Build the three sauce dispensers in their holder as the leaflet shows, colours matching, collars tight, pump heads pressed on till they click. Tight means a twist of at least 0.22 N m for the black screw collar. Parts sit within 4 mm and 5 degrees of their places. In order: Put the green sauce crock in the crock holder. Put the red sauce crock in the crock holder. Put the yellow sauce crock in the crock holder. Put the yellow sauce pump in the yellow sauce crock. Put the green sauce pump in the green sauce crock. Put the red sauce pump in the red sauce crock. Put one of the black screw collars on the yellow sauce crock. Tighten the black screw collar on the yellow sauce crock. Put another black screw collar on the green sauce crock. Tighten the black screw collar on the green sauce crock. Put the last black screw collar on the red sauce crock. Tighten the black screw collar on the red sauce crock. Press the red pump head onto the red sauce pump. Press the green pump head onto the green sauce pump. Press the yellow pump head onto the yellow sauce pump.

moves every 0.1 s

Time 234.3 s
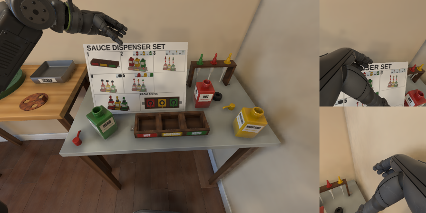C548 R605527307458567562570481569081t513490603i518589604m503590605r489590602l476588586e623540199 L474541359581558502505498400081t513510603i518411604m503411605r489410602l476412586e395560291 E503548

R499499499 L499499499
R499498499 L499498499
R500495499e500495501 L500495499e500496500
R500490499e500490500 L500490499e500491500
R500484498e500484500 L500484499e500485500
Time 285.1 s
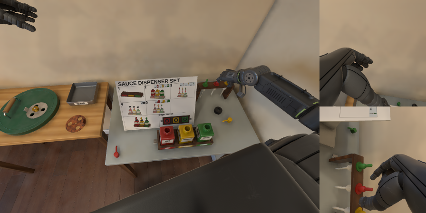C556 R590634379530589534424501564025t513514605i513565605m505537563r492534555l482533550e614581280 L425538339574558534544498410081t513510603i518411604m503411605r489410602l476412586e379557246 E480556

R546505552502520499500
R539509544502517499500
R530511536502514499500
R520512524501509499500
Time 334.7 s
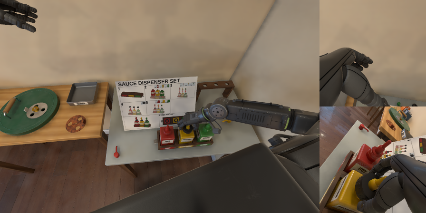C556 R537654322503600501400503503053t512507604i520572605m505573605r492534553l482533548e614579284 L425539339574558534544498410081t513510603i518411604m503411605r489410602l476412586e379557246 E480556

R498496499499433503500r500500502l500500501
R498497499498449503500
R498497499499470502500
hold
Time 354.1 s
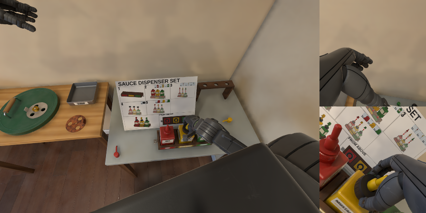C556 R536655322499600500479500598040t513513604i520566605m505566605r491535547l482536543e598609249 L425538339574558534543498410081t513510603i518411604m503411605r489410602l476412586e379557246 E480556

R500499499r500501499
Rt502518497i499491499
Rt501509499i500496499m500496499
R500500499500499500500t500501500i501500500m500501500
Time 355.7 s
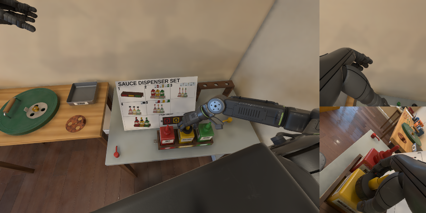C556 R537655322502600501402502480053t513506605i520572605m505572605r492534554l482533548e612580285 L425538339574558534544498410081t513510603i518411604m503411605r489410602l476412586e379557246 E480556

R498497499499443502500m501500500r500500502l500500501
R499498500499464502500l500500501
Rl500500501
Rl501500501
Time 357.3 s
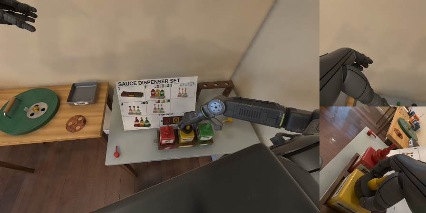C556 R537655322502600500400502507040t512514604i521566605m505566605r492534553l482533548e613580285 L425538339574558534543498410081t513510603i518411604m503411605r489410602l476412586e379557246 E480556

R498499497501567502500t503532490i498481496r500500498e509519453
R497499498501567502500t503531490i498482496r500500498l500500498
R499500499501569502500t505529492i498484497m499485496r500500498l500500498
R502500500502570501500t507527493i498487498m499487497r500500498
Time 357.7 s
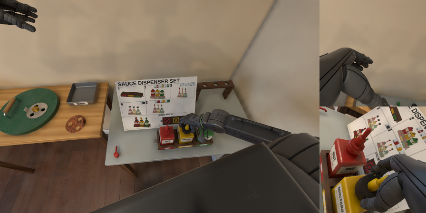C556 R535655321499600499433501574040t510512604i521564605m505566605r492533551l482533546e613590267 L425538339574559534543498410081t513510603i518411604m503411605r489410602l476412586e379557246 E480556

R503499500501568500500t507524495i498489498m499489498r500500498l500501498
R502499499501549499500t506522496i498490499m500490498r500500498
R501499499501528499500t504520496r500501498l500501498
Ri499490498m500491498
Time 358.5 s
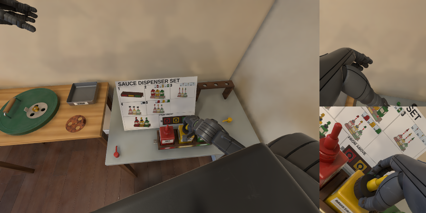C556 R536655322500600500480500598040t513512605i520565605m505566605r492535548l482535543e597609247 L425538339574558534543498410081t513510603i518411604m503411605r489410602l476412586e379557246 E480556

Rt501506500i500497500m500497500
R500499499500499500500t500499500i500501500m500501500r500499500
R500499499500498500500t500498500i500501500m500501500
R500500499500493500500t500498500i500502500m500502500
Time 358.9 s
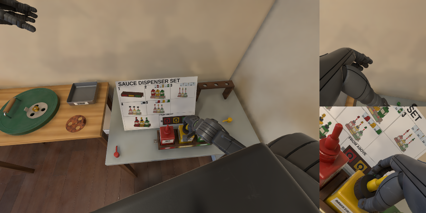C556 R536655322500600500478500598045t513510605i520567606m505567606r492534548l482535543e598609248 L425538339574558534543498410081t513510603i518411604m503411605r489410602l476412586e379557246 E480556

R500500499500475500500t500498500i500502500m500502500
R500500499500455500500t500495500i500505500m500505500r500500501l500499501
R500500499500440500500t500496500r500501504l500499503
R501500499500435501500r500500504l500498504
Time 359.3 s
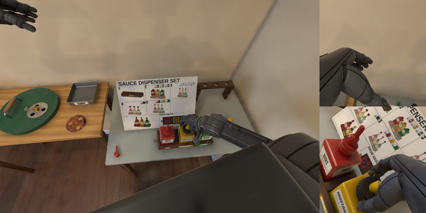C556 R535655322501600500434500575053t513506605i520572606m505572606r492534550l482534545e609598260 L425538340574558534544498410081t513510603i518411604m503411605r489410602l476412586e379557246 E480556

R503499500499435501500t500500499l500499502e524431577
R506498502499437500500t500501500r500500502l501498503
R506497503500437500500
R503497501500435502500r500500502
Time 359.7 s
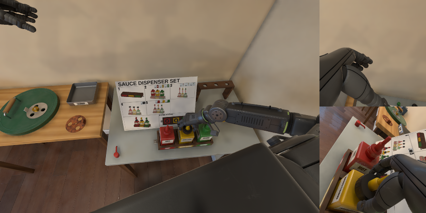C556 R537656322503600500401503511053t513507605i520572606m505572606r492534553l482532548e614580281 L425539339574558534544498410081t513510603i518411604m503411605r489410602l476412586e379557246 E480556

R500497499499433503500l500500501
R498497498499434503500r500500502l500500501
R498497499499451502500
Rr500500502l500500501
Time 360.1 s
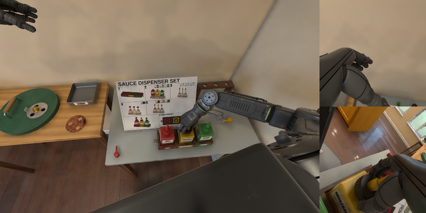C556 R536655322499600500415500447053t513507605i520572606m505572606r492534555l482532549e607586289 L425539339574558534544498410081t513510603i518411604m503411605r489410602l476412586e379557246 E480556

hold
Rl500501501
R500499498500499500500
hold
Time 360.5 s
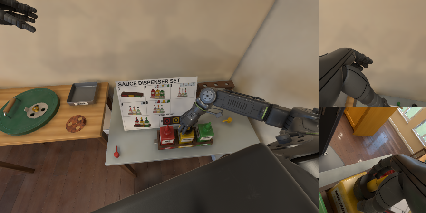C556 R536655322500600500418500443053t513507605i520572606m505572606r492534556l482533550e605587290 L425538339574558534543498410081t513510603i518411604m503411605r489410602l476412586e379557246 E480556

hold
Rt500504500i500496500m500495500
Rt500510500i500490500m500489500
Rt500507500i500492500m500492500
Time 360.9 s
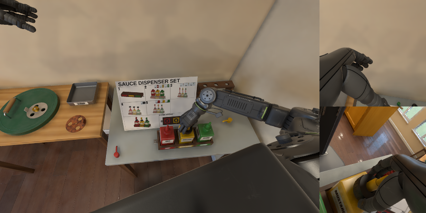C556 R536655322500600500418500442043t513511605i521567606m505566606r492534556l482533550e605587290 L425539339574558534543498410081t513510603i518411604m503411605r489410602l476412586e379557246 E480556

R501500499500501500500t500508499i499497499m500497499r500500499l500500499
Rt501520496i499493498m500494497r500500497l500500498
R501500499500502500500t502531491i498487497m500488495
R500499499500507500500t503531491i499485498m500486496l501500498
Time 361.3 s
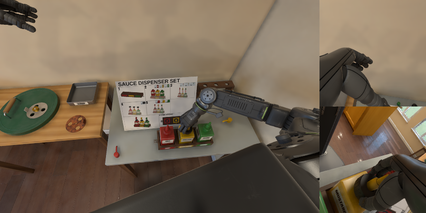C556 R536655322500600500417500444040t513514604i520567605m505566605r492534553l482533548e605587290 L425539339574558534543498410081t513510603i518411604m503411605r489410602l476412586e379557246 E480556

R500499498500512500500t503532490i498482497m500483495r499500498l501500498
R500499498500517500500r499500498
R500499498500521500500r500500498l500500498
R500499498500523500500r500500498l500500498
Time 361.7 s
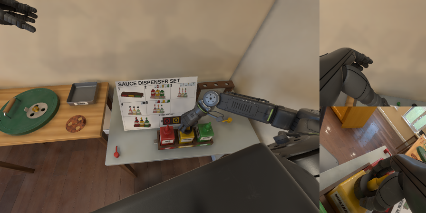C556 R536655322500600500408500461040t512513604i520566605m505565605r492534551l482533546e608585288 L425539339574558534543498410081t513510603i518411604m503411605r489410602l476412586e379557246 E480556

R500499499500523500500
R500499499500523500500t504530491i498485497m499485496r500500498l500501498
R500499499500523500500t505528492m499486496r500501498
R500499499501523501500t505527493i498486498m500486497
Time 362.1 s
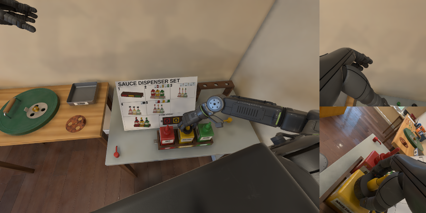C556 R536655322500600499401500487040t511513604i520566605m505565605r492534549l482534544e611582285 L425539339574558534543498410081t513510603i518411604m503411605r489410602l476412586e379557246 E480556

R500499499501524500500m500487497l500501499
R500499499501524500500i499487498r500501499
R500499499500524500500t507526494l500501499
R500499499500523500500t510524494
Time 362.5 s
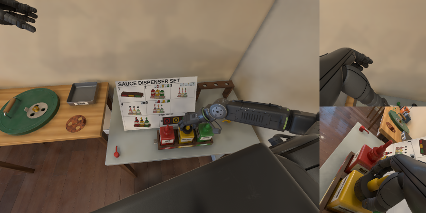C556 R536655322500600500401500514039t507514604i522565605m506566605r492535548l482535543e614579283 L425539339574558534543498410081t513510603i518411604m503411605r489410602l476412586e379558246 E480556

R499499499500523500500t512523495i497489498m499487497r499501499
R500499499500519500500t514522495m499488497
R500499499500515500500i497491498m499489497
R500499498500500500500t516521495
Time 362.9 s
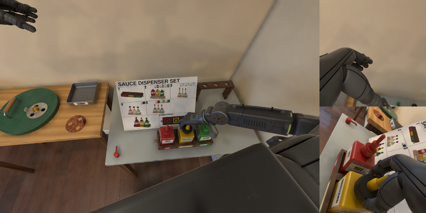C556 R536655322500600500406500533039t505514604i522564605m506565605r491536547l482535543e615578281 L425539339574558534543498410081t513510603i518411604m503411605r489410602l476412586e379557246 E480556

Rt517521495i497491498
hold
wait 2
Rt512520497m499491498
Rt507509499i498496499m499496499
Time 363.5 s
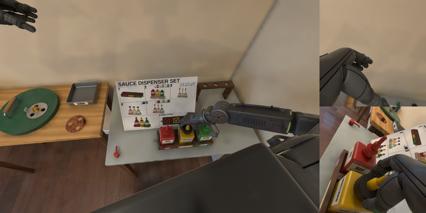C556 R536655322500600500404500527039t507513604i521565605m505565605r491536547l482535543e615578282 L425539339574558534543498410081t513510603i518411604m503411605r489410602l476412586e379557246 E480556

R500499498500501500500t500499500i500501500m501500500
Rm500501500
R500499499t501498500i500502500m500502500
Rt502498500i500502500m500502500
Rt501497500i500504500m500504500
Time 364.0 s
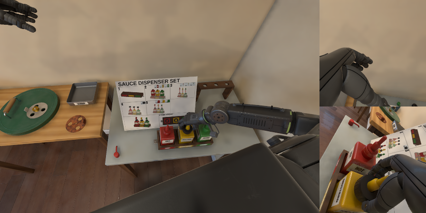C556 R536655322500600500404500528045t507510604i521567605m505568605r491536547l482535543e615578282 L425539339574558534543498410081t513510603i518411604m503411605r489410602l476412586e379557246 E480556

Rt504495500i500504500m500504500r500498502l501498502
Rt504497500i499503500m500502500r501497503l500499502
Rt504499501i499501500r500500504l500498505
Rt503501501r500500503l500499503
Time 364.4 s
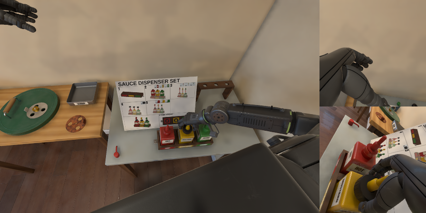C556 R536655322500600500404500528051t511507604i521571605m505571605r491534550l482533546e615578282 L425539339574558534543498410081t513510603i518411604m503411605r489410602l476412586e379557246 E480556

Rr500500502
Rr500500502l501500501
Rr500500502l501500501
hold
Rr500500502l500500501
Rl500500502
R500498499t501496500i499504500m500505500r500500502
R500492499t501494500i499506500m500506500
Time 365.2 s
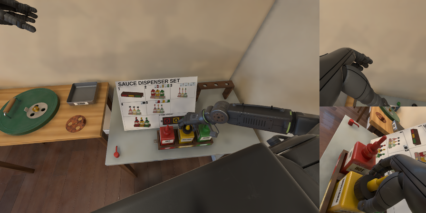C556 R536655322500600500404500528051t512507605i520571605m505571605r492534555l482533550e615578282 L425539339574558534543498410081t513510603i518411604m503411605r489410602l476412586e379557246 E480556

R499483500
R497472503i500503500
R494463509
R489456519
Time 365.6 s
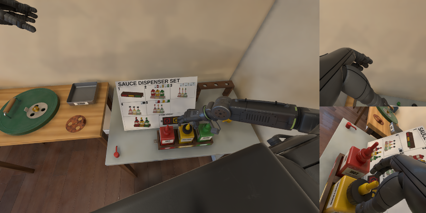C556 R535648323500600500404500528062t513502605i520577605m505576605r492534555l482533550e616574283 L425539339574558534543498410081t513510603i518411604m503411605r489410602l476412586e379557246 E480556

R484452526
R477453528
R473456522
R470458507
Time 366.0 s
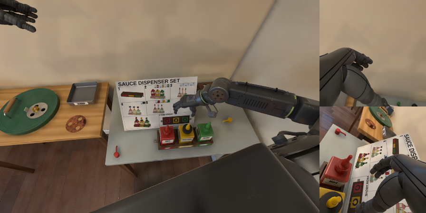C556 R529632332500600500404500528062t513502605i520577605m505576605r492534555l482533550e613575288 L425539339574558534543498410081t513510603i518411604m503411605r489410602l476412586e379557246 E480556

R470461491
R472465476
R477471470
R483478472
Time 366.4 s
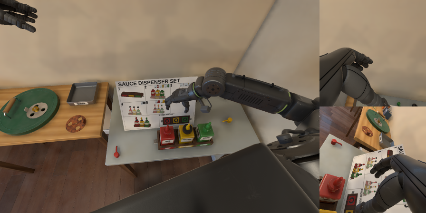C556 R519620327500600500404500528062t513502605i520577605m505576605r492534555l482533550e610578291 L425539339574558534543498410081t513510603i518411604m503411605r489410602l476412586e379557246 E480556

R489485480
R494492488
hold
hold
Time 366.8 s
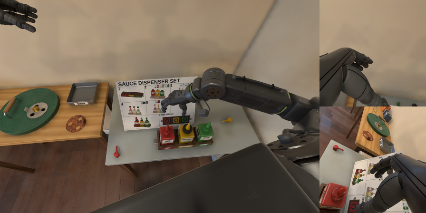C556 R516617322500600500404500528062t513502605i520577605m505576605r492534555l482533550e609579292 L425539339574558534543498410081t513510603i518411604m503411605r489410602l476412586e379557246 E480556

hold
hold
B501498504
B502493513
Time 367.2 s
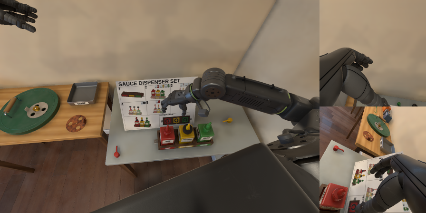C556 R516617322500600500404500528062t513502605i520577605m505576605r492534555l482533550e609579292 L425539339574558534543498410081t513510603i518411604m503411605r489410602l476412586e379557247 E480556

B504486524
B506480536
B508474547
B510469557
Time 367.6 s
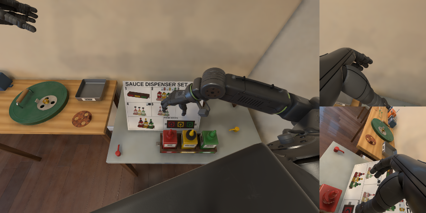C556 R516617322500600500404500528062t513502605i520577605m505576605r492534555l482533550e609579289 L425539339574558534543498410081t513510603i518411604m503411605r489410602l476412586e379558248 E480556

B512465565
B514462571
B515459576
B516457580
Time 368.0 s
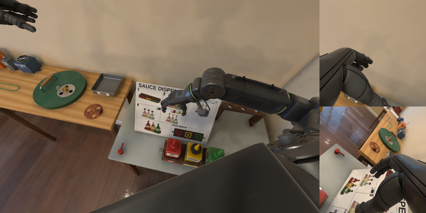C556 R516617322500600500404500528062t513502605i520577605m505576605r492534555l482533550e609579288 L425539339574558534543498410081t513510603i518411604m503411605r489410602l476412586e378558249 E480556

B516456581
B515456580
B515458578
B514460575
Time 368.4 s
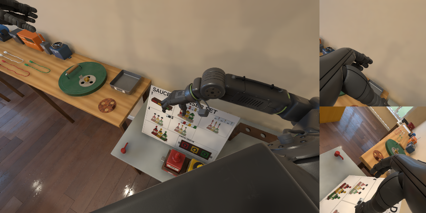C556 R516617322500600500404500528062t513502605i520577605m505576605r492534555l482533550e608579288 L425538339574559534543498410081t513510603i518411604m503411605r489410602l476412586e377558248 E480556

B513463569
B511467561
B510472552
B508477542
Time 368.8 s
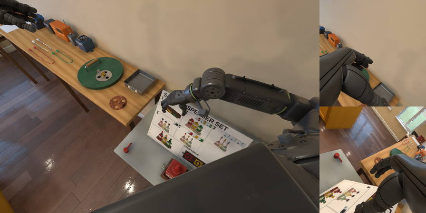C556 R516617322500600500404500528062t513502605i520577605m505576605r492534555l482533550e608579289 L425539339574559534543498410081t513510603i518411604m503411605r489410602l476412586e378557247 E480556

B505483530
B503490519
hold
hold
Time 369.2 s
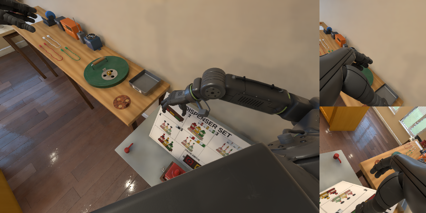C556 R516617322500600500404500528062t513502605i520577605m505576605r492534555l482533550e608579292 L425538339574559534543498410081t513510603i518411604m503411605r489410602l476412586e379557245 E480556

R498499498
hold
hold
hold
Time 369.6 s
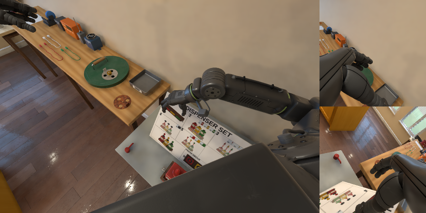C556 R516617322500600500404500528062t513502605i520577605m505576605r492534555l482533550e609579292 L425539339574558534543498410081t513510603i518411604m503411605r489410602l476412586e379557246 E480556

hold
hold
hold
E503500
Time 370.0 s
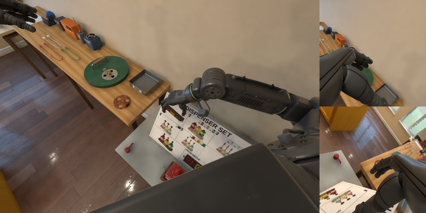C556 R516617322500600500404500528062t513502605i520577605m505576605r492534555l482533550e609579292 L425539339574558534543498410081t513510603i518411604m503411605r489410602l476412586e379557246 E480556

E521499
E548498
E571497
E576496
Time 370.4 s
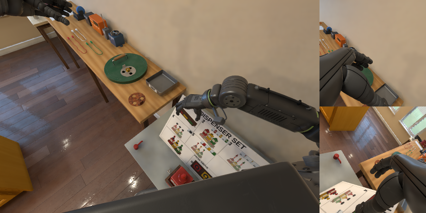C555 R533617317500600500411500546062t513502605i520577605m505576605r492534555l482533550e618579270 L447539352579558519525498403081t513510603i518411604m503411605r489410602l476412586e384558269 E491555

E557497
hold
hold
hold
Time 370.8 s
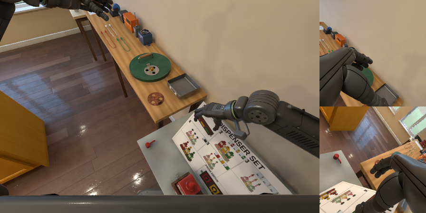C555 R546617311500600500419500559062t513502605i520577605m505576605r492534555l482533550e623580252 L466539358581558507510498401081t513510603i518411604m503411605r489410602l476412586e391558286 E500555

hold
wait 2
R501499505t500498500i500502500m500503500
R503498514499500499500t500496500i500504500m500504500
R507498528499500498500
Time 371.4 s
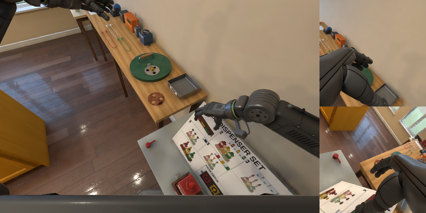C555 R547617313500600499420500559066t513500605i520579605m506579605r492534555l482533550e622580253 L467539359581558507510498401081t513510603i518411604m503411605r489410602l476412586e391558287 E500555

R510497540498500497500
R515496551498500496500
R521495556497500495500e485499538
R531494553497500495500e493485533
